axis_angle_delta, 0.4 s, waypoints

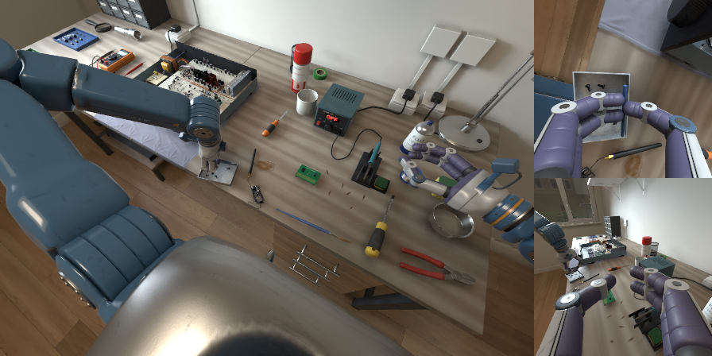R 517 -79 240, 41 90 -17, 91 -41 0, 19, tips 0 -18 145, 12 17 147, -12 18 147. L 402 396 36, 14 23 -96, 94 28 20, 0, tips 0 9 130, 12 -7 130, -12 -6 131. Camera 135 36 607, 44 27 -86, 52 -86 -1

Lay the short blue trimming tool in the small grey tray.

right position: 0.0 0.0 0.0; gripper: 1.9; thumb: 0.0 -0.1 0.0; index: 0.0 0.1 -0.1; middle: 0.0 0.1 0.0
left position: -0.1 -0.1 -1.2; rotation: 0.20 0.77 -0.61 0.1; thumb: 0.0 -0.6 -0.3; index: 0.0 0.8 -0.5; middle: 0.0 0.9 -0.7
